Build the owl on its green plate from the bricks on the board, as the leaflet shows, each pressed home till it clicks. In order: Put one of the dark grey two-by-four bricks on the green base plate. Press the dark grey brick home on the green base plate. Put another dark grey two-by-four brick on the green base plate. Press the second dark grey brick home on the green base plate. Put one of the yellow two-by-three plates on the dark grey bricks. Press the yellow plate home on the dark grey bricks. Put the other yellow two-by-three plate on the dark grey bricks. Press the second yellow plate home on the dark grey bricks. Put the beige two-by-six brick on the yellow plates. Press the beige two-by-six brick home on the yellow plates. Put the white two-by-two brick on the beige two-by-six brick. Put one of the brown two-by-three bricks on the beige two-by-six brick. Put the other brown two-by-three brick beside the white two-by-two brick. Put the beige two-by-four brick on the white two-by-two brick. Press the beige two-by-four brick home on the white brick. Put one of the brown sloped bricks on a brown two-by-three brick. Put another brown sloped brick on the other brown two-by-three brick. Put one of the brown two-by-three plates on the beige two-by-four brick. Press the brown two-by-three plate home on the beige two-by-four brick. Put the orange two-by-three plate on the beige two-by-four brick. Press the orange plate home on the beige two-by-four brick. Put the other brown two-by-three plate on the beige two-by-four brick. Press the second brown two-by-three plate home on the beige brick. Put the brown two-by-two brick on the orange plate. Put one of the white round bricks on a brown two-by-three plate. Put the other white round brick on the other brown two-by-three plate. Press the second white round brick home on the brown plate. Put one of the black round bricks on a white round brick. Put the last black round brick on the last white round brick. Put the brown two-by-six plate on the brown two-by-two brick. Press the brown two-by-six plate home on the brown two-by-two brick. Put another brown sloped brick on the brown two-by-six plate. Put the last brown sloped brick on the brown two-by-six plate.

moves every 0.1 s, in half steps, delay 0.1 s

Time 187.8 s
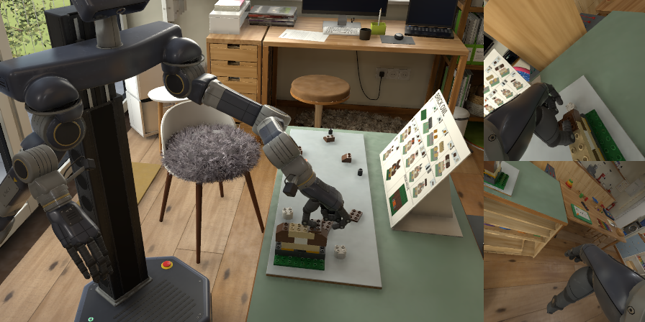C531 R420679438500600500577500436096t515488623i521606624m504606625r487607622l472604602e348683470 L554687473500600500401500514021t516478606i516427608m506457574r490460566l479461559e524654553

L501530503t501501502
hold
Lt501502503
L503520504t501503504
L503510504
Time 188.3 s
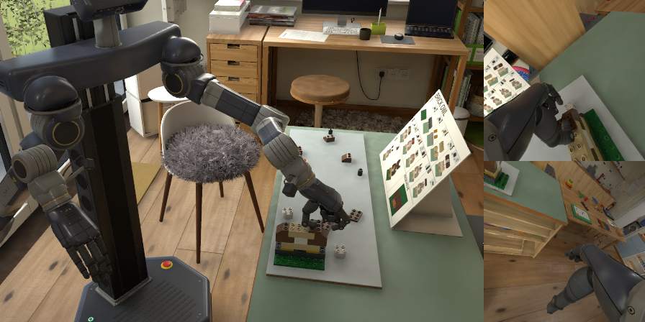C531 R420679438500600500577500436096t515488623i521606624m504606625r487607622l472604602e348683470 L553687473500600499401500514020t516477604i516427608m506457574r490460566l479461559e523655553

L503498504t501503504
L501488503t501503504
L498470503
L496456503t501500500
L496466503t500498498
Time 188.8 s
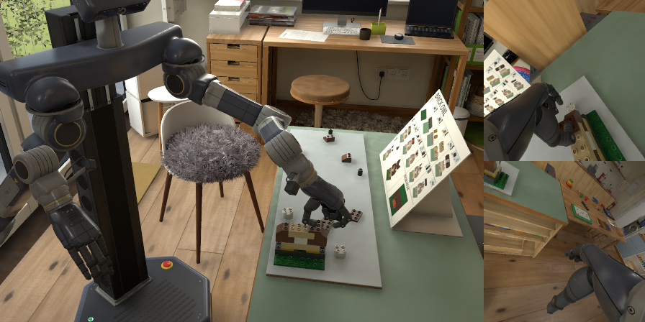C531 R420679437500600500577500436096t515488623i521606624m504606625r487607622l472604602e348683470 L554684473500600501401500514024t517481609i516427608m506457574r490460566l479461559e524653553

hold
Lt499499498
hold
L501498503
hold
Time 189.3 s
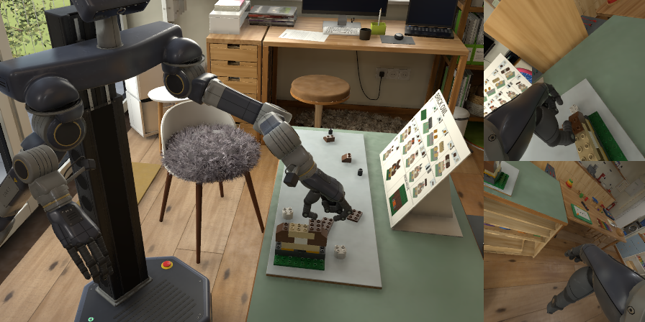C531 R420679437500600500577500436096t515488623i521606624m504606625r487607622l472604602e348683470 L554680473500600501401500514022t517479606i516427608m506457574r490460566l479461559e524651552

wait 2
L499478502t499508504i499492503
L499454502t498509505i498491505e506472497
L500432504e508458493
L499418513t499504503i500497502e508454493
L497422537500498500500
